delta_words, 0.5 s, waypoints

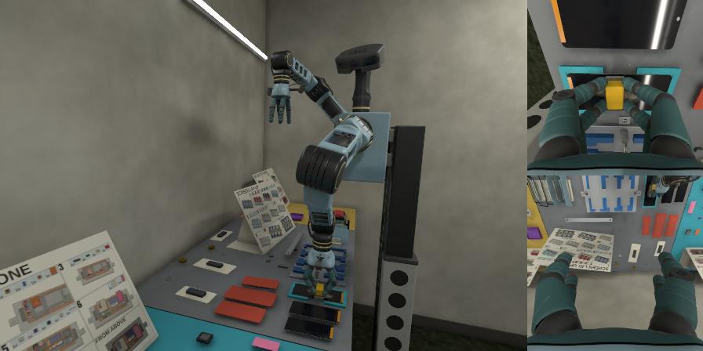R 65 -52 1132, 0 100 0, -31 0 -95, 112, tips 19 -66 131, 19 66 131, -19 66 131, -19 -66 131. L 190 487 851, 0 100 0, -95 0 30, 17, tips 19 16 130, 19 -17 130, -19 -17 130, -19 17 130. Base. Camera 521, 0 15 99, 100 -2 0

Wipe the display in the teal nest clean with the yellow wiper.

R left 1 tipaway 0 L right 49 down 1 near 1 tipaway 0 close 15t500482492i500530484m500529484r500471485 B500500500
